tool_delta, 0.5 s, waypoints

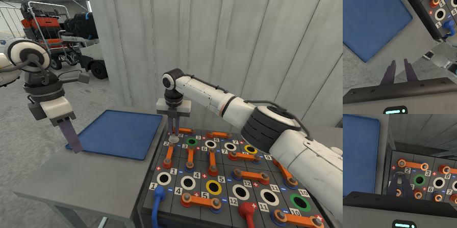R 12 409 485, 2 99 12, 98 0 -18, 14. L -296 310 308, 0 100 1, 73 1 -68, 30. Base. Camera 464, 0 54 84, 100 0 0

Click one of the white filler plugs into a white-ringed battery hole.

R500501499499499500500 L503497503500500500500 B500500500
